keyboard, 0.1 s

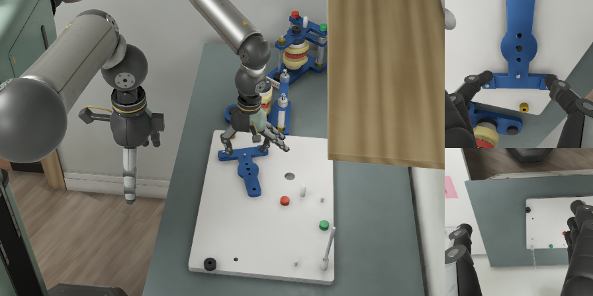R -162 844 822, 0 100 0, 9 0 100, 126, tips 0 -75 145, 23 74 147, 0 74 147, -23 74 147. L 62 1147 1180, -2 100 1, -99 -2 -14, 70, tips 0 45 145, 23 -102 129, 0 -43 146, -23 -101 130. Base. Camera 1223, 0 70 72, 100 0 0

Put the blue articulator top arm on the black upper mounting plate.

L> a1 f2
